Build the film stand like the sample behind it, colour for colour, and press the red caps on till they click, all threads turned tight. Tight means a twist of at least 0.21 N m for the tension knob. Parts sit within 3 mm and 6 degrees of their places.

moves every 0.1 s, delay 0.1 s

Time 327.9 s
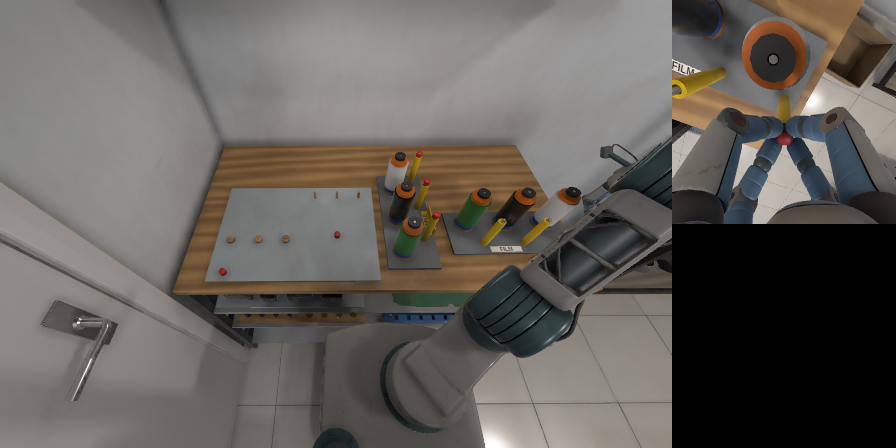C555 R669636353500600499594500467015t500485656i517500656m500519657r483500657e611562311 E502555

R495482500501498500500t500487501i513500501m500512500r488500500
R485476500500498500500i510500501m500508500r491500500
R472473501
R458480502e470480489
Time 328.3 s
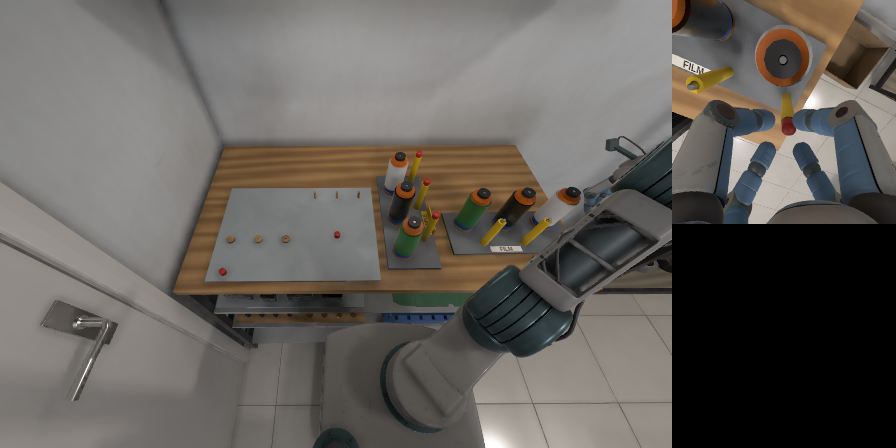C555 R666629354500600500595500469038t500472657i528500657m500529657r472500657e608559310 E502555

R449489502500499500500
R444496501500498501500
R442498502499498501500
R443498502499498501500
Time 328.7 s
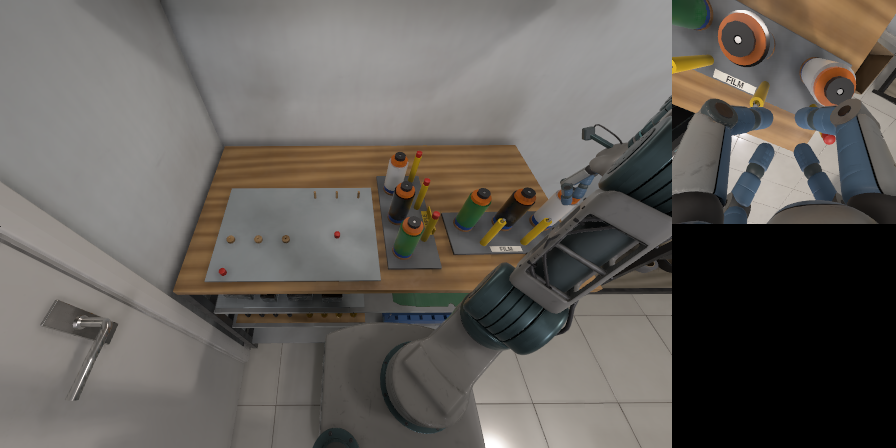C555 R646623354501600501595500470039t500471657i529500657m500529657r471500657e593551304 E502555

R443498502
R443498502500498501500
R443498502
R444498502e474497483
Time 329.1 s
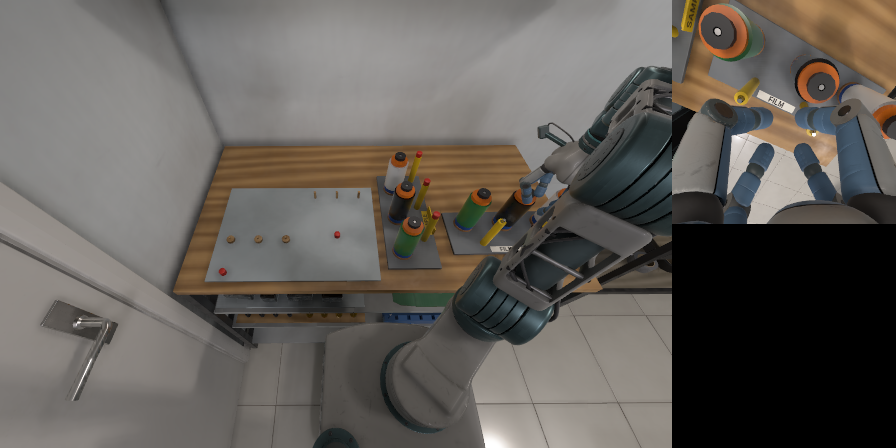C555 R622622355501600500596500473039t500471657i529500657m500529657r471500657e578546298 E502555

R443498502499499501500
R444498502499498501500
R443499503500498501500
R443499502500498500500
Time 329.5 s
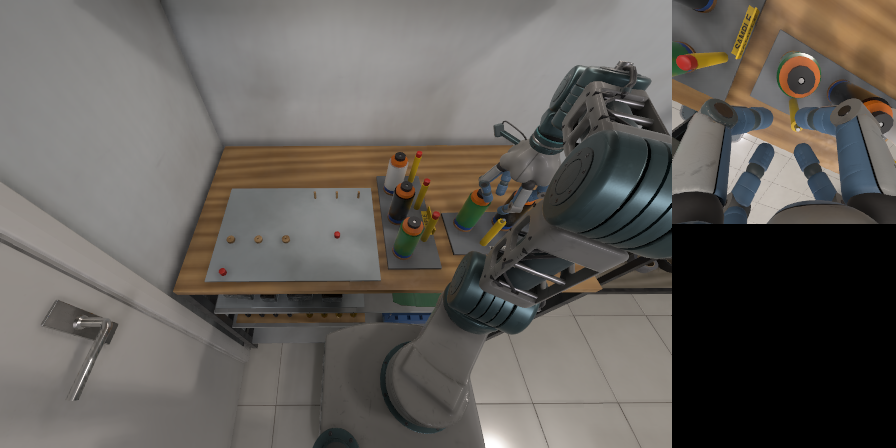C555 R598622355500600500597500474040t500471657i529500657m500529657r471500657e567546291 E502555

R444498502500498500500
R444498502
R444498502500499501500
R443498502500498501500e491503496
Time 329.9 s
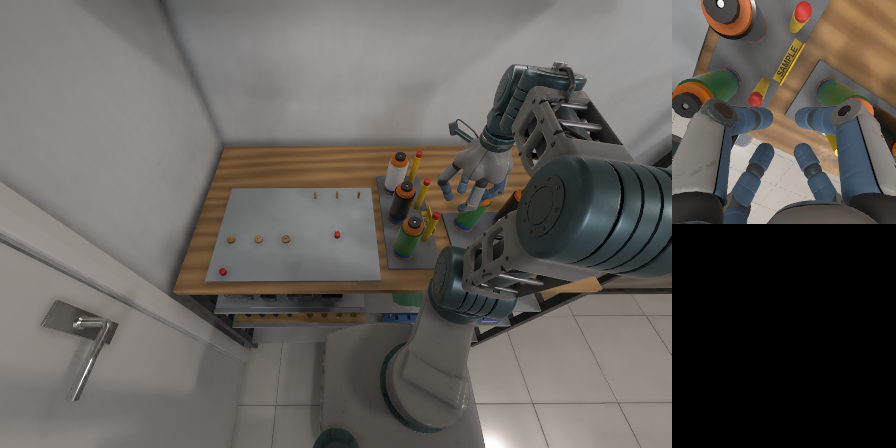C555 R574621356501600500597499477040t500471657i529500657m500529657r471500657e558547286 E502555

R443499502
R444502502499498501500
R445506502
R447515502500499501500
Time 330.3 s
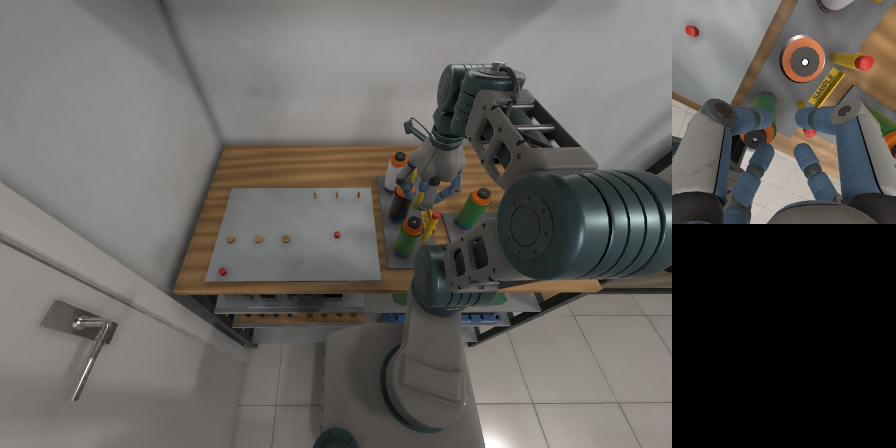C555 R550621356501600500598499479040t500471657i529500657m500529657r471500657e554548285 E502555

R450523502500499501500
R453530501500498501500
R455535502
R457536501
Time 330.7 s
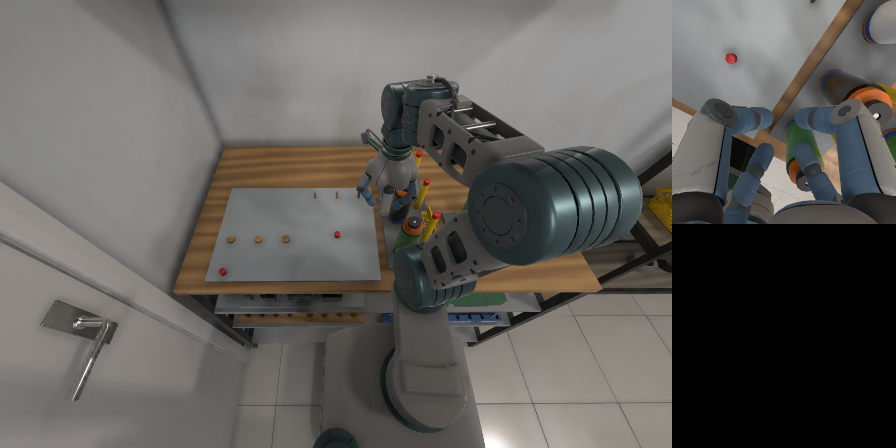C555 R528630357500600499598499481040t500471657i529500657m500529657r471500657e548547290 E502555

R458536501501499500500
R461534502501498500500
R465530502
R472524501
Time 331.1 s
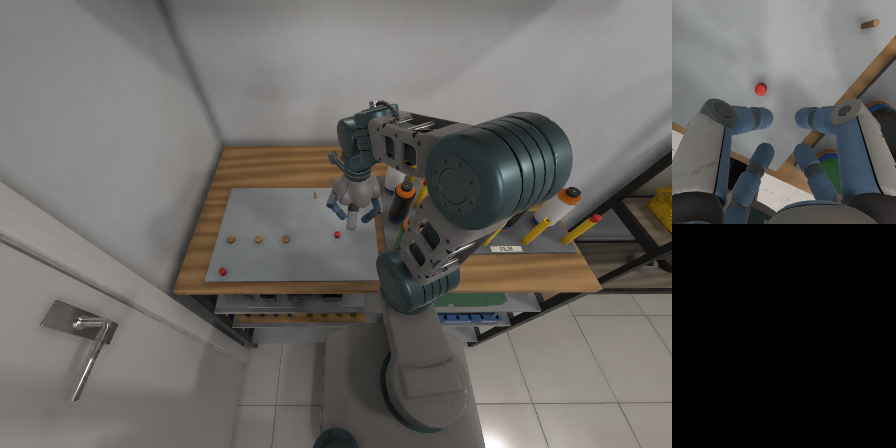C555 R511645357501600500598499483040t500471657i529500657m500529657r471500657e538546300 E502555

R480517501
R490509501
hold
R500500500500499501500
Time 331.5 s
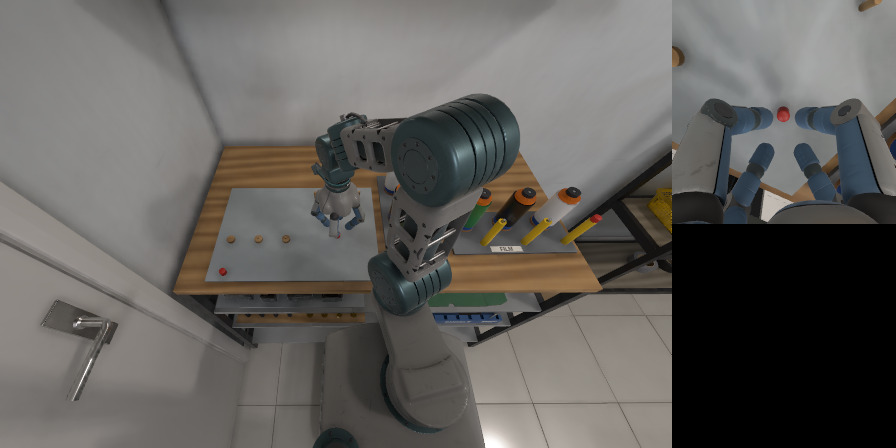C555 R502652357501600500599499483040t500471657i529500657m500529657r471500657e531546306 E502555

hold
hold
R501511500t500505500i495500500m500496500r504500500
R501522500
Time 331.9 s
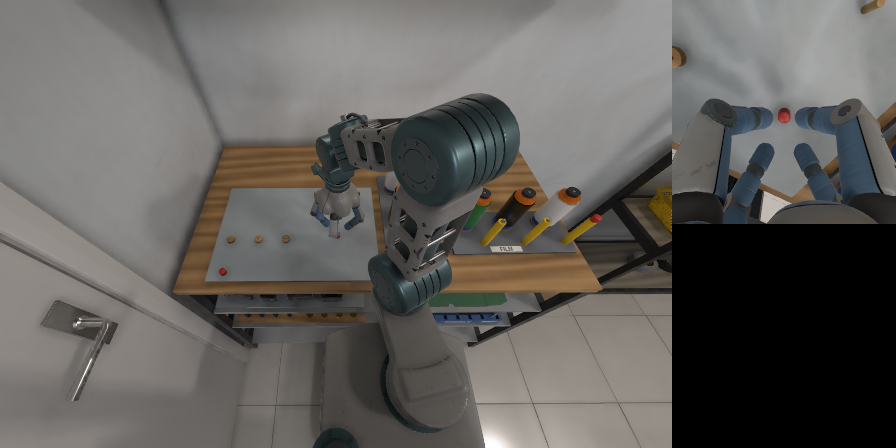C555 R501653357500600500599500484040t500471657i529500657m500529657r471500657e531546306 E502555

R500524500r504500500
R500520500t500505500i495500500m500496500r504500500
R501514499t500505500i495500500m500496500r504500500
R501509500i495500500m500496500r504500500
